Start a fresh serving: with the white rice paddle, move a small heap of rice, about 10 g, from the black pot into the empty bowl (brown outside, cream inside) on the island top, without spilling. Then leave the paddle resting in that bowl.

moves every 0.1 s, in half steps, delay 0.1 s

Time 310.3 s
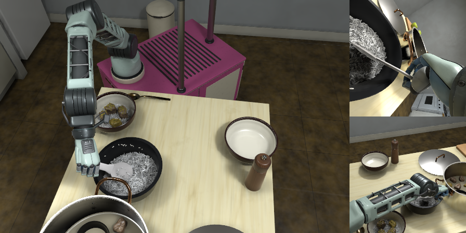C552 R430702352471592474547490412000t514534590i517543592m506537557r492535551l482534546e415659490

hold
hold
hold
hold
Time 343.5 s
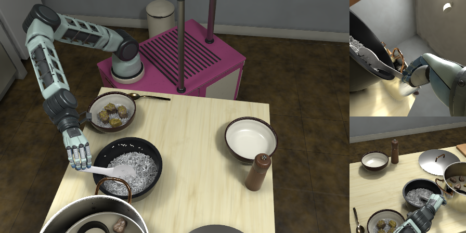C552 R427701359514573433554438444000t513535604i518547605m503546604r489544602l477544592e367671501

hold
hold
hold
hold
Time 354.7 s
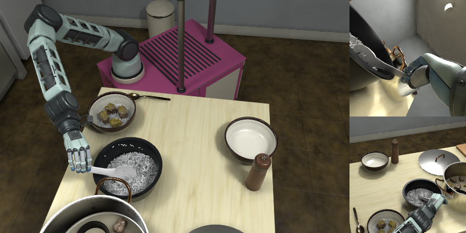C552 R427701357511572431555438444000t514533603i518546605m502544605r490542602l477542592e369671499

hold
hold
hold
hold
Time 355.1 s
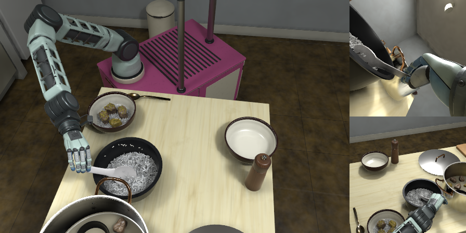C552 R427701357511572431555438444000t514533603i517546605m502544605r490542602l477542592e369671499

hold
hold
hold
hold
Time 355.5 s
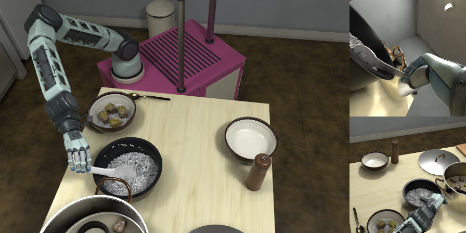C552 R427701357511572431555438444000t514533603i517546605m502544605r490542602l477542592e369671499

hold
Rt500531482
hold
hold
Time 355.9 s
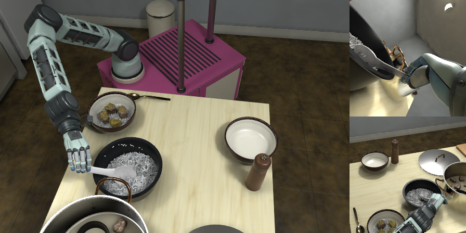C552 R427701357511572431555438444000t514533603i517546605m502544605r490542602l477542592e369671499

hold
hold
hold
hold
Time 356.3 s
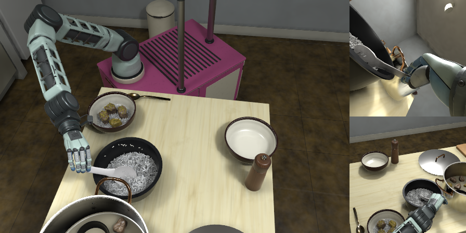C552 R427701357511572431555438444000t514533603i517546605m502544605r490541602l477542592e369671499

hold
hold
Rt499531482m502490495
hold
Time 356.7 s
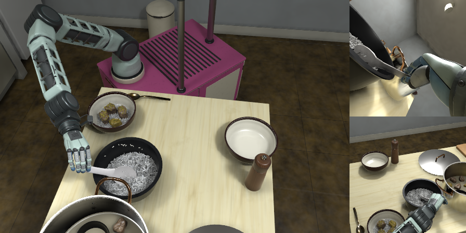C552 R427701357511572431555438444000t514533603i517546605m502544605r490541602l477542592e369671499

hold
hold
hold
hold
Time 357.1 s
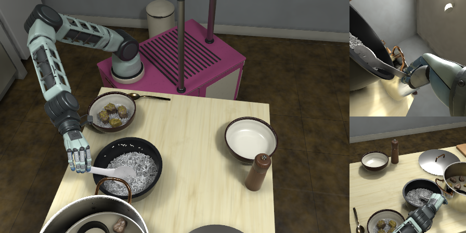C552 R427701357511572431555438444000t513533603i517546605m501543605r490541602l477542592e369671499

hold
hold
hold
Rt498531482i499477487m503489494
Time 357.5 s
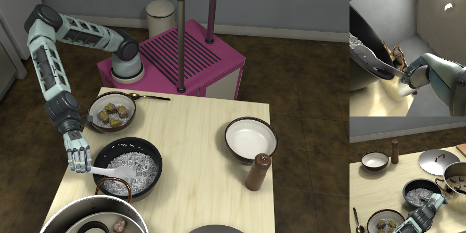C552 R427701357511572431555438444000t513533603i517546605m501543605r490541602l477542592e369671499

hold
hold
R503496501494494501500m499491496
R502496499487488499500
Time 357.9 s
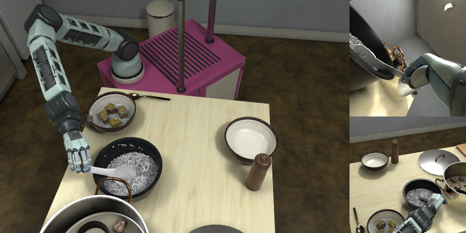C552 R427701357511572431555438444000t513533603i517546605m506544605r490541602l477542592e369671499

R499496498482482499500
R504492498480478498500i499478488m501490494
R499492498478476499500
R502492499476476500500m503489494
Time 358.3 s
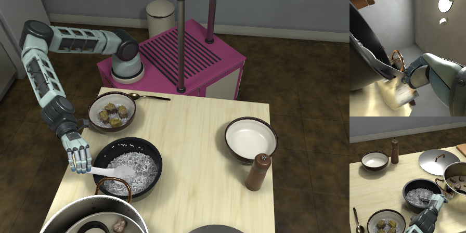C552 R428700356520563425561432459000t512533603i517546605m501543606r490542602l477542592e356688494

R499494498475476498500
R501494497475476498500
R500494496476476500500
R503494497478476499500
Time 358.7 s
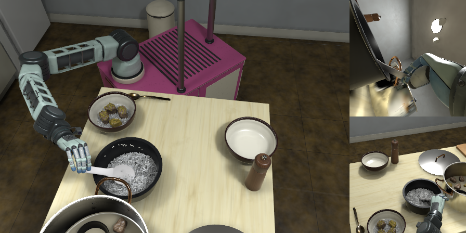C552 R429699355535549420566427484000t512533603i517546605m501543605r490542602l477542592e347718485

R504498498482480499500
R509500500485484500500
R517500504488488503500
R519504505493492503500
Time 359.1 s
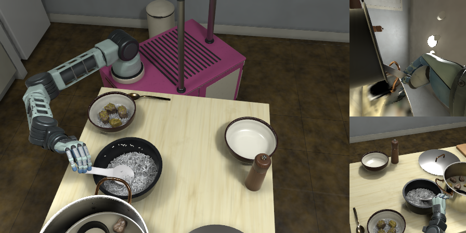C552 R429698354546538420567426503000t512533603i517546605m501543605r490542602l477542592e350738476

R523504507495496502500
R523504507496496502500
R522502506496496502500
R520502506
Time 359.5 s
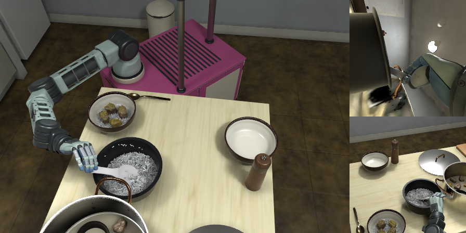C552 R434699355549535420569428511000t512533603i517546605m502543605r490542602l477542592e352742474

R520500506500498500500m503489493
R520498506
R521498508
R518498507498498501500
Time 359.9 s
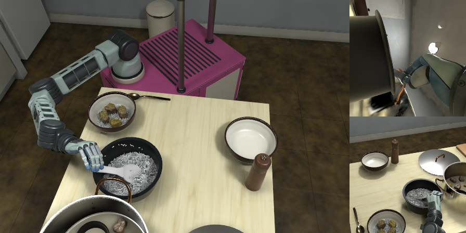C552 R438700356550535421569428512000t512533603i517546605m501543605r490542602l477542592e353742473

R516498506
R513498505m503488492
R508498503
Rm502489493
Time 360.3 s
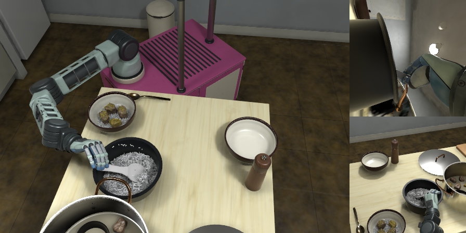C552 R442700357551534421569429513000t512533603i517546605m502543605r490542602l477542592e353742473

Rm500491495
Rm499493496
hold
Rm500490495
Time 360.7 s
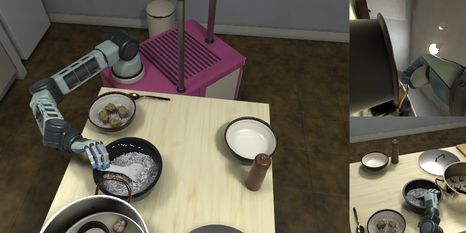C552 R442700357551534421569429513000t513533603i518546605m504544605r490542602l477542592e353742473

hold
hold
Ri499477487m502489493
hold
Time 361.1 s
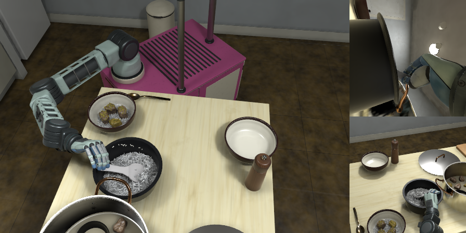C552 R442700357551534421569429513000t512533603i517546605m502544605r490542602l477542592e353742473

hold
Rm503488493
hold
hold
